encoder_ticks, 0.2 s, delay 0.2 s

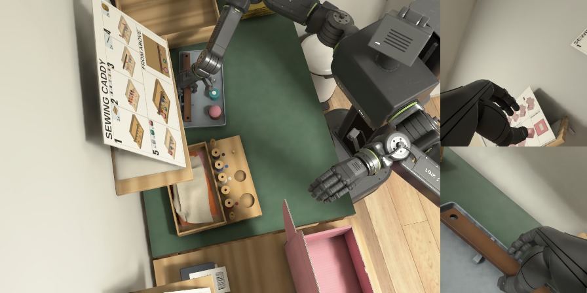R joints 104 66 -121 101 -126 58 -102, 558 -385 25, 0 0 -100, 89 -45 0, 35, tips 13 15 104, 20 63 106, 5 63 105, -8 34 55, -18 33 50. L joints 147 66 -101 127 47 -68 72, 492 240 491, 84 4 -54, -54 -3 -84, 26, tips 13 -20 104, 18 -59 105, 4 -59 105, -11 -60 102, -23 -61 92. Torso joints 613. Base. Camera 776 379 1458, -14 -33 -93, -87 49 -4
3233,2797,673,3199,615,2703,883,35,13,15,104,20,63,106,5,63,105,-8,34,55,-18,33,50,3719,2802,894,3488,2578,1275,2867,26,13,-20,104,18,-59,105,4,-59,105,-11,-60,102,-23,-61,92,613,0,0,2048

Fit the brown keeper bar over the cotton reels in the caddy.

3233,2797,673,3199,615,2703,883,24,13,20,104,20,57,106,5,58,105,-8,34,55,-18,33,49,3719,2802,894,3488,2578,1275,2867,26,13,-20,104,18,-58,105,4,-59,105,-11,-59,102,-23,-61,92,613,0,0,2048
